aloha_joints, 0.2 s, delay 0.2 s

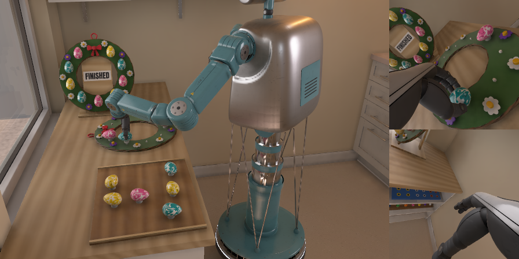R joints 29 17 -14 133 13 -115 24, 442 -203 202, 0 0 -100, 100 0 0, 96, tips 15 -12 123, 21 106 124, 4 106 125. L joints 8 52 7 85 79 -70 -52, 437 467 60, 0 0 -100, -77 63 0, 32, tips 15 -21 124, 25 -69 126, 7 -69 125. Torso joints 333. Base. Camera -621 1267 719, 58 -69 -44, -77 -64 -1
[0.146, 0.909, 0.124, 1.479, 1.386, -1.227, -0.903, 0.34, 0.015, -0.021, 0.124, 0.025, -0.069, 0.126, 0.007, -0.069, 0.125, 0.514, 0.288, -0.253, 2.329, 0.233, -2.009, 0.420, 1.00, 0.015, -0.012, 0.123, 0.021, 0.106, 0.124, 0.004, 0.106, 0.125, 0.333, 0.000, 0.000, 0.000]

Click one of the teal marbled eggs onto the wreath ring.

[0.152, 0.890, 0.109, 1.445, 1.379, -1.208, -0.935, 0.18, 0.018, -0.050, 0.116, 0.022, -0.054, 0.121, 0.006, -0.055, 0.120, 0.515, 0.288, -0.254, 2.326, 0.232, -2.009, 0.420, 1.00, 0.015, -0.012, 0.123, 0.021, 0.106, 0.124, 0.004, 0.106, 0.125, 0.333, 0.000, 0.000, 0.000]
